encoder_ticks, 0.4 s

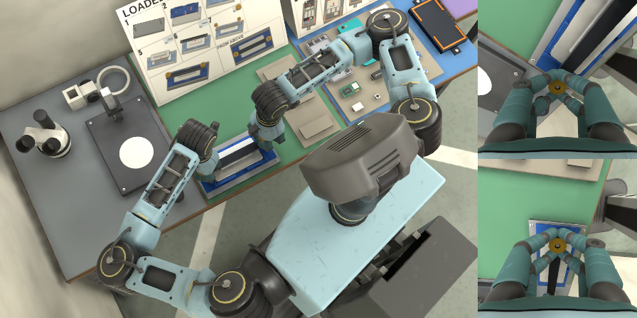R joints 66 46 -88 126 67 -87 -91, 341 -118 868, 0 0 -100, -99 15 0, 0, tips 19 -6 131, 19 8 131, -19 7 131, -19 -6 131. L joints 56 29 -75 110 61 -98 96, 388 59 867, 0 1 -100, -94 -35 0, 0, tips 19 4 129, 19 -4 130, -19 -4 130, -19 5 130. Torso joints 712. Base. Camera 24 297 2151, 24 -24 -94, -69 -72 1
2798,2571,1044,3486,2812,1055,1014,0,19,-6,131,19,8,131,-19,7,131,-19,-6,131,2682,2379,1198,3303,2739,938,3139,0,19,4,129,19,-4,130,-19,-4,130,-19,5,130,712,0,0,2048

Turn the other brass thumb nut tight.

2733,2568,1108,3490,2785,1016,1730,0,19,6,125,19,-8,123,-19,-11,122,-19,12,122,2771,2394,1107,3305,2799,1000,2442,0,19,-5,125,19,12,122,-19,10,123,-19,-11,123,712,0,0,2048
